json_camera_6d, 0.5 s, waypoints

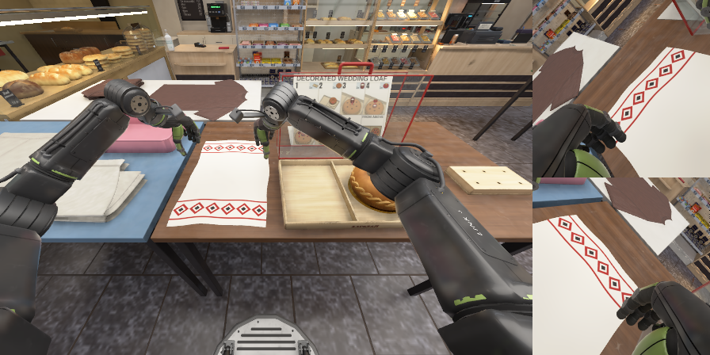R -13 -99 607, 0 71 70, -30 -67 68, 63, tips 15 8 124, 21 86 125, 4 87 126, -12 87 121, -27 87 110. L -257 -107 598, 1 70 72, -29 69 -66, 59, tips 15 -11 125, 21 -85 126, 4 -86 125, -12 -87 122, -28 -89 109. Base. Camera 480, 0 -71 -70
{"right": {"position": [-0.013, -0.099, 0.607], "rotation": [-0.954, 0.213, -0.211, -0.299, -0.670, 0.680], "gripper": 0.063, "thumb": [0.015, 0.008, 0.124], "index": [0.021, 0.086, 0.125], "middle": [0.004, 0.087, 0.126], "ring": [-0.012, 0.087, 0.121], "little": [-0.027, 0.087, 0.110]}, "left": {"position": [-0.257, -0.107, 0.598], "rotation": [0.956, 0.203, -0.212, -0.293, 0.688, -0.664], "gripper": 0.059, "thumb": [0.015, -0.011, 0.125], "index": [0.021, -0.085, 0.126], "middle": [0.004, -0.086, 0.125], "ring": [-0.012, -0.087, 0.122], "little": [-0.028, -0.089, 0.109]}, "base": [0.000, 0.000, 0.000]}

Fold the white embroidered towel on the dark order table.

{"right": {"position": [-0.033, -0.102, 0.616], "rotation": [-0.971, 0.168, -0.172, -0.241, -0.688, 0.685], "gripper": 0.064, "thumb": [0.015, 0.008, 0.124], "index": [0.021, 0.086, 0.125], "middle": [0.004, 0.086, 0.126], "ring": [-0.013, 0.088, 0.121], "little": [-0.028, 0.089, 0.109]}, "left": {"position": [-0.258, -0.108, 0.619], "rotation": [0.961, 0.197, -0.195, -0.277, 0.689, -0.670], "gripper": 0.063, "thumb": [0.015, -0.007, 0.124], "index": [0.021, -0.086, 0.125], "middle": [0.004, -0.086, 0.125], "ring": [-0.012, -0.086, 0.122], "little": [-0.028, -0.089, 0.109]}, "base": [0.000, 0.000, 0.000]}
